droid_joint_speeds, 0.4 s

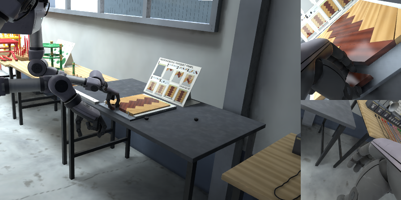R joints -37 21 129 7 -54 16, 292 -331 145, 0 0 -100, 100 0 0, 56, tips 15 11 124, 24 82 125, 5 82 125, -11 40 66, -27 38 59. L joints -6 -2 83 -28 -43 41, 449 307 31, 6 3 -100, -89 -45 -7, 24, tips 15 -27 124, 22 -67 126, 5 -66 125, -12 -43 56, -28 -41 51. Torso joints 610. Base. Camera 266 -1337 613, 23 92 -30, 97 -22 7

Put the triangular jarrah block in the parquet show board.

[0.00, 0.00, 0.00, 0.00, 0.00, 0.00, 0.41, 0.000, 0.000, 0.000, 0.000, 0.000, 0.000, 0.000, 0.000, 0.000, 0.000, 0.000, 0.000, 0.000, 0.000, 0.000, 0.00, 0.00, 0.00, 0.00, 0.01, 0.00, 0.71, -0.001, 0.014, 0.003, 0.000, -0.008, 0.002, 0.000, -0.006, 0.003, 0.000, 0.000, 0.000, 0.000, 0.000, 0.000, 0.000, 0.000, 0.000, 0.000]
